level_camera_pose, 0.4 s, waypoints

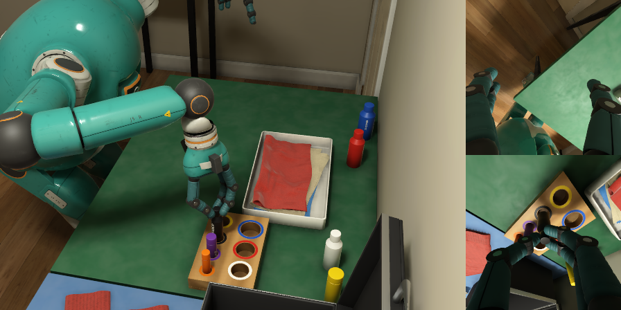R -36 735 771, 14 98 -16, 81 -3 58, 4, tips 0 -12 145, 12 9 146, -12 10 146. L 13 644 1500, 8 100 -2, 54 -6 -84, 126, tips 0 75 145, 12 -74 146, -12 -74 146. Base. Camera 847, 0 62 79, 100 0 0
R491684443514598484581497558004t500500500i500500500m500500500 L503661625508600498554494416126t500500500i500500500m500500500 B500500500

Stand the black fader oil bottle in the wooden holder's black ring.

R491685443515597484581497558000t500505498i500498499m500494497 Lt500501501
